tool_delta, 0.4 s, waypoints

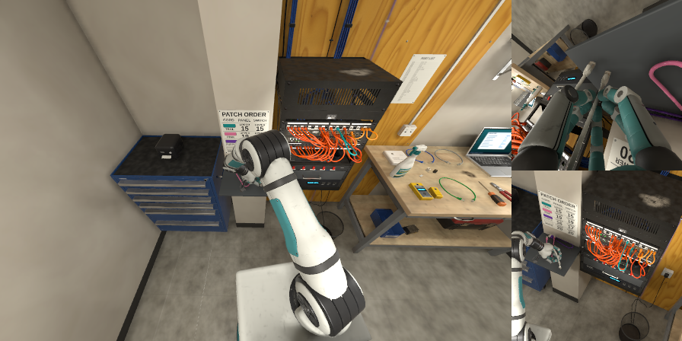R 27 757 649, 56 77 29, -22 -20 96, 17, tips 0 -16 146, 15 -5 146, 10 13 147, -10 13 147, -15 -5 147. Base. Camera 1813, 0 73 69, 100 0 0

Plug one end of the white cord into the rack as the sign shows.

R488503487540501552500t500500500m500500500r500500500l500500500 B500500500
